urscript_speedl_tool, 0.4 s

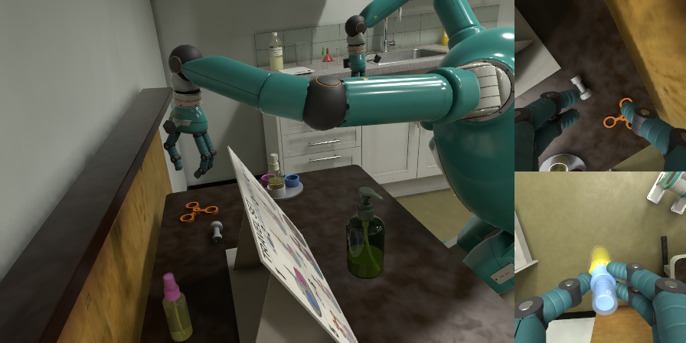R 336 318 1378, 5 99 11, 1 11 -99, 14, tips 0 -15 144, 12 15 146, -12 16 145. L -191 315 799, -15 99 2, -90 -15 42, 42, tips 0 30 145, 12 -29 146, -12 -29 146. Base. Camera 527, -4 39 92, 99 11 0

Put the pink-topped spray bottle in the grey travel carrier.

speedl(in_tool([0.000, 0.000, 0.000, 0.00, 0.00, 0.00]), a=5) # right
rq_move(254) # right
set_thumb([0.000, 0.000, 0.000]) # right
set_index([0.000, 0.000, 0.000]) # right
set_middle([0.000, 0.000, 0.000]) # right
speedl(in_tool([0.242, -0.095, 0.022, -0.01, 0.12, 0.13]), a=5) # left
rq_move(170) # left
set_thumb([0.000, 0.000, 0.000]) # left
set_index([0.000, 0.000, 0.000]) # left
set_middle([0.000, 0.000, 0.000]) # left
set_base([0.000, 0.000, 0.000])
